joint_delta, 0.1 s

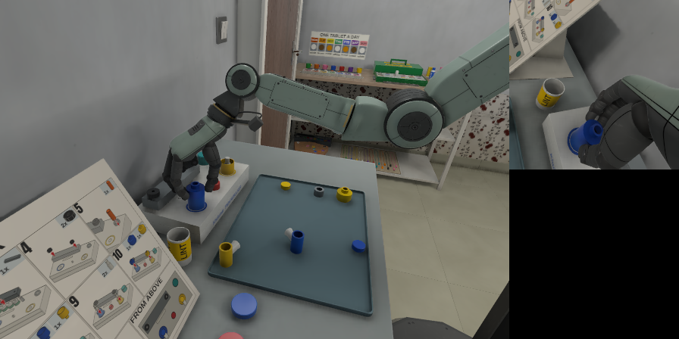R joints 7 36 67 23 -73 -39, 782 1 906, 0 0 -100, 86 51 0, 38, tips 20 26 148, 32 83 150, 8 83 149, -13 52 68. Torso joints 691. Base. Camera 581 572 1291, 10 -87 -49, -99 -13 4

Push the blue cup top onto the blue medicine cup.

R500501496500501499515t500493500i499509500m500510500r500498507 B500500500
